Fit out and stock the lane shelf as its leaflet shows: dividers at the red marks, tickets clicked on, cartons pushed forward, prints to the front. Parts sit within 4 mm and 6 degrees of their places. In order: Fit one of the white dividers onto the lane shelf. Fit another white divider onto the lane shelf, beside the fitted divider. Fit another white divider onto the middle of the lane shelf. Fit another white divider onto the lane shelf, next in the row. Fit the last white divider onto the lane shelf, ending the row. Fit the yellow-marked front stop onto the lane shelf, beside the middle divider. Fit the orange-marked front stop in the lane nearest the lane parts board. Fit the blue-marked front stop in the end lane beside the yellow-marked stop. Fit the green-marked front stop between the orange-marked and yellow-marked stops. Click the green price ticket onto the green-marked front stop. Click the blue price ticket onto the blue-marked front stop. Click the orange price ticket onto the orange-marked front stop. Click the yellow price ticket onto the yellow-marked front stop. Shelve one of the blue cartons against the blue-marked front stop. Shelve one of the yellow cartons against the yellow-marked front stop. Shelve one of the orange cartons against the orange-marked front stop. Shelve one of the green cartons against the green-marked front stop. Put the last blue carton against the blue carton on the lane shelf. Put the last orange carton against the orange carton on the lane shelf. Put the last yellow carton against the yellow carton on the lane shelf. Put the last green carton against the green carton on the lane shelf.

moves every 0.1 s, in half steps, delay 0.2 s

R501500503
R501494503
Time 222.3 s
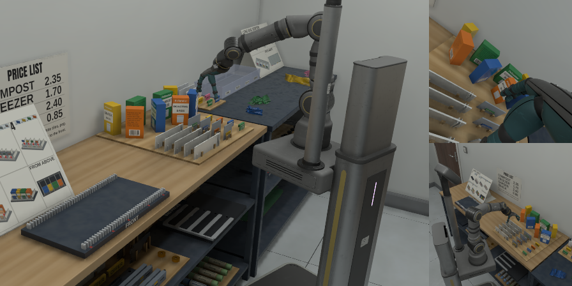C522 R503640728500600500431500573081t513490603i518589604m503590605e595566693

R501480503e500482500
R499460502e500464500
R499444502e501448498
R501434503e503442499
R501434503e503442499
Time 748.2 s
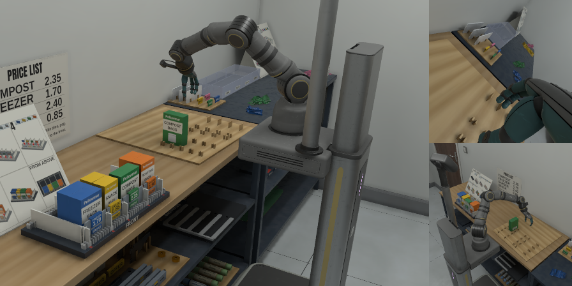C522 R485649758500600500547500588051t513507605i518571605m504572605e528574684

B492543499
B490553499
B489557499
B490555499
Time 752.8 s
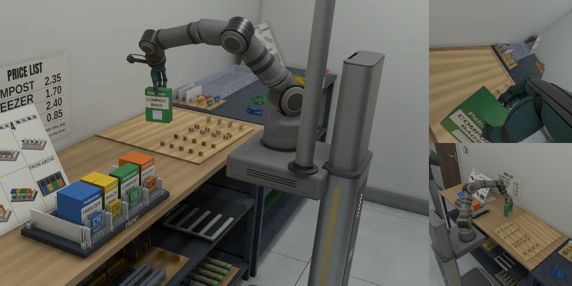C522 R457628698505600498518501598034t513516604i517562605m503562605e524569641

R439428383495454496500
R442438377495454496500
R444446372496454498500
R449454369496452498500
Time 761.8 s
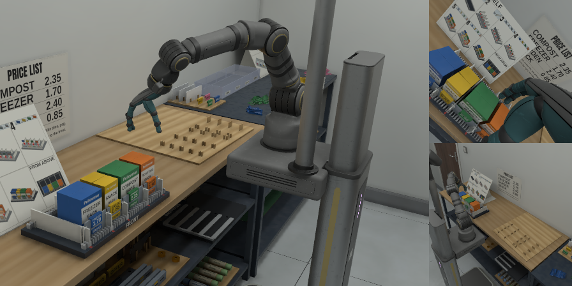C522 R464622575513599493411515543075t513495604i518583605m503583605e545565617

hold
hold
hold
hold
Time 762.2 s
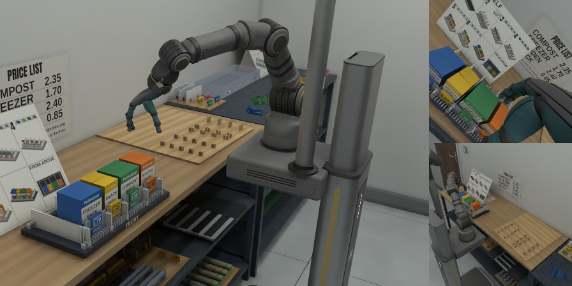C522 R464622575513599493411515543075t513495604i518583605m503583605e545565617

done
